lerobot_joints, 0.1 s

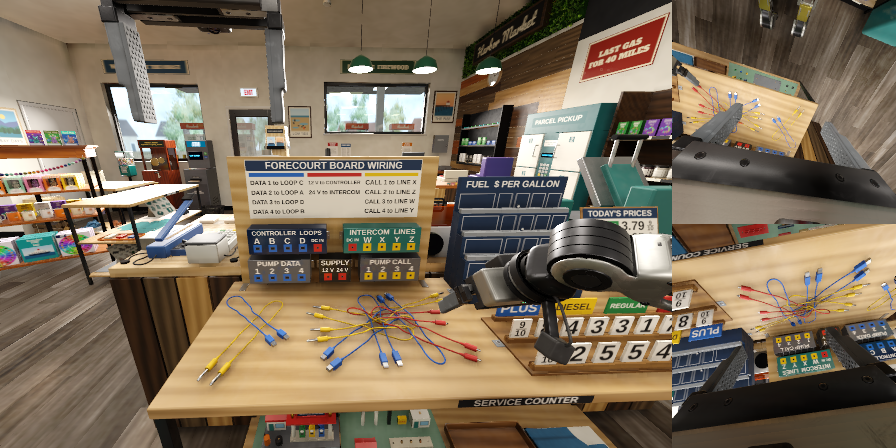R joints 115 75 -106 125 68 -67 54, 479 -299 243, 66 1 -75, -2 100 -1, 110. L joints 156 2 -132 47 -22 115 -145, 396 80 543, 0 0 -100, 0 100 0, 110. Torso joints 441. Base. Head -6 17. Camera 133 -10 509, 95 -10 -30, -10 -99 0
{"right_j1.pos": 114.9, "right_j2.pos": 74.9, "right_j3.pos": -105.7, "right_j4.pos": 124.6, "right_j5.pos": 67.7, "right_j6.pos": -66.9, "right_j7.pos": 53.5, "right_grip.pos": 100, "left_j1.pos": 155.6, "left_j2.pos": 2.4, "left_j3.pos": -131.9, "left_j4.pos": 47.4, "left_j5.pos": -21.6, "left_j6.pos": 115.5, "left_j7.pos": -144.6, "left_grip.pos": 100, "t1.pos": 440.9, "forward.pos": 0.0, "left.pos": 0.0, "turn_left.pos": 0.0, "pan.pos": -6.0, "tilt.pos": 17.4}

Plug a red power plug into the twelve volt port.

{"right_j1.pos": 114.8, "right_j2.pos": 75.0, "right_j3.pos": -105.7, "right_j4.pos": 125.0, "right_j5.pos": 67.8, "right_j6.pos": -67.9, "right_j7.pos": 55.0, "right_grip.pos": 100, "left_j1.pos": 155.6, "left_j2.pos": 2.4, "left_j3.pos": -131.9, "left_j4.pos": 47.5, "left_j5.pos": -21.6, "left_j6.pos": 115.4, "left_j7.pos": -144.6, "left_grip.pos": 100, "t1.pos": 440.9, "forward.pos": 0.0, "left.pos": 0.0, "turn_left.pos": 0.0, "pan.pos": -6.0, "tilt.pos": 17.4}
